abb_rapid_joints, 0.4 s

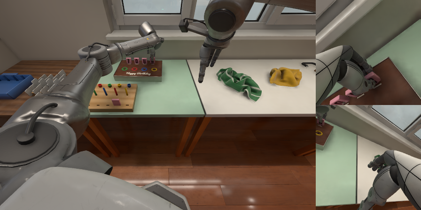R joints 106 37 -68 98 -105 93 -97, 560 54 247, 0 0 -100, 100 0 0, 104, tips 9 -10 133, 25 112 135, 7 113 135, -11 113 131. L joints 73 52 -65 60 57 -64 53, 862 434 81, 0 0 -100, -91 -40 0, 7, tips 16 -38 134, 25 -61 135, 7 -61 135, -11 -47 60. Torso joints 570. Base. Camera 128 36 487, 60 29 -74, 43 -90 0
T_ROB_R: MoveAbsJ [106.1,37.1,-68.4,98.0,-105.3,92.6,-97.4], vmax, fine, tool0;
T_ROB_R: g_MoveTo 103.7;
T_ROB_R: Set_thumb [8.8,-10.0,133.1];
T_ROB_R: Set_index [24.9,112.2,134.9];
T_ROB_R: Set_middle [6.5,112.7,135.3];
T_ROB_R: Set_ring [-11.4,113.1,131.3];
T_ROB_L: MoveAbsJ [72.5,51.6,-64.8,59.8,57.3,-64.1,52.7], vmax, fine, tool0;
T_ROB_L: g_MoveTo 7.1;
T_ROB_L: Set_thumb [16.5,-37.6,133.7];
T_ROB_L: Set_index [25.2,-60.9,135.4];
T_ROB_L: Set_middle [6.9,-61.0,134.8];
T_ROB_L: Set_ring [-10.7,-47.1,60.2];
Set_torso [569.9];
Set_base [0.0,0.0,0.0];

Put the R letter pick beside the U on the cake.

T_ROB_L: MoveAbsJ [71.9,51.5,-64.8,59.8,56.9,-63.6,53.0], vmax, fine, tool0;
T_ROB_L: g_MoveTo 0.0;
T_ROB_L: Set_thumb [13.5,-52.5,128.7];
T_ROB_L: Set_index [23.6,-51.1,131.3];
T_ROB_L: Set_middle [6.1,-54.1,131.2];
T_ROB_L: Set_ring [-10.6,-47.2,60.2];
Set_base [0.2,0.1,0.0];
